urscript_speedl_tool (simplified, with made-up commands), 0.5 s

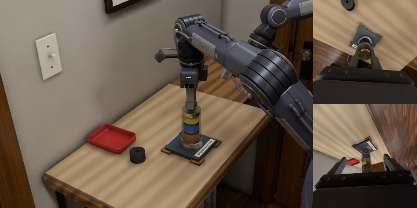R 216 574 1110, -49 83 -24, 44 0 -90, 110. L 74 593 1037, 0 100 0, 19 0 98, 32. Camera 1627, -2 50 87, 100 5 0

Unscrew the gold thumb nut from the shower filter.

right: speedl(in_tool([0.000, 0.000, 0.000, 0.00, 0.00, 0.00]), a=5)
right: rq_move(0)
left: speedl(in_tool([0.000, 0.001, 0.000, -0.01, -0.01, -2.05]), a=5)
left: rq_move(191)
